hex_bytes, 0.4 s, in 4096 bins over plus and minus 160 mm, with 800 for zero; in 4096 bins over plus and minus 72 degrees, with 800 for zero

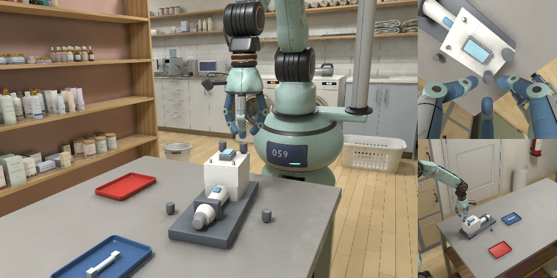R 79 180 748, 0 100 0, 23 1 97, 32, tips 0 -24 147, 21 12 146, -20 11 146. Base. Camera 1145, -1 26 97, 100 3 0

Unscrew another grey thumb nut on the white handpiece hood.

80B80B8067FF7FD821C78800800800800800800800800800800800800
